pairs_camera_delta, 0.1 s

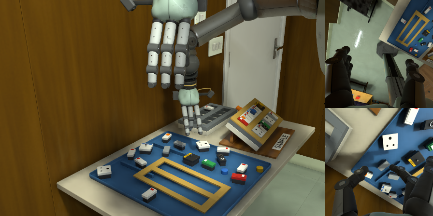R 98 58 1245, 2 92 39, 14 38 -91, 50, tips 0 -35 145, 23 102 129, 0 33 146, -23 102 129. L 25 -73 596, 2 94 35, 28 -34 90, 126, tips 0 76 145, 23 -74 147, 0 -74 147, -23 -74 147. Base. Camera 598, -2 -94 -35

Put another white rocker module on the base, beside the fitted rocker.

R: position x=-23 y=+19 z=-50 rotation rx=-0.2 ry=+7.4 rz=+3.1 grip=+1 thumb thumb_x=+0 thumb_y=+0 thumb_z=+0 index index_x=+0 index_y=+0 index_z=+0 middle middle_x=+0 middle_y=+0 middle_z=+0 ring ring_x=+0 ring_y=+0 ring_z=+0 | L: position x=+0 y=+0 z=+0 rotation rx=+0.1 ry=+0.0 rz=+0.1 | base forward=+0 left=+0 turn_left=+0.0
